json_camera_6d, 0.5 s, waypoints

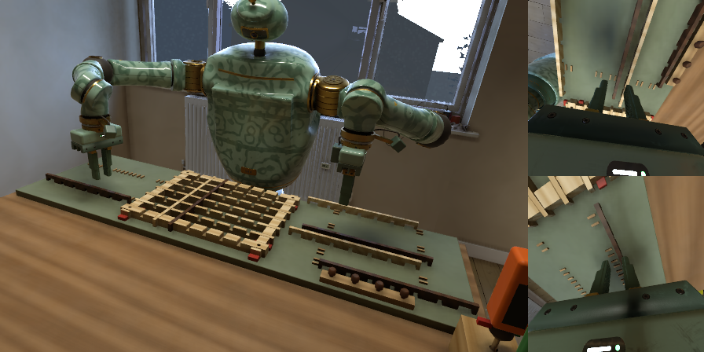R -423 -8 892, -8 92 39, -53 30 -80, 22. L 183 45 767, -8 92 39, -36 34 -87, 30. Base. Camera 1231, 8 -92 -39
{"right": {"position": [-0.423, -0.008, 0.892], "rotation": [0.845, 0.271, -0.461, -0.529, 0.296, -0.795], "gripper": 0.022}, "left": {"position": [0.183, 0.045, 0.767], "rotation": [0.931, 0.209, -0.300, -0.357, 0.341, -0.870], "gripper": 0.030}, "base": [0.000, 0.000, 0.000]}

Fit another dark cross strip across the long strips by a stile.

{"right": {"position": [-0.455, 0.005, 0.902], "rotation": [0.927, 0.213, -0.310, -0.368, 0.341, -0.865], "gripper": 0.022}, "left": {"position": [0.183, 0.045, 0.767], "rotation": [0.931, 0.209, -0.300, -0.357, 0.341, -0.869], "gripper": 0.030}, "base": [0.000, 0.000, 0.000]}
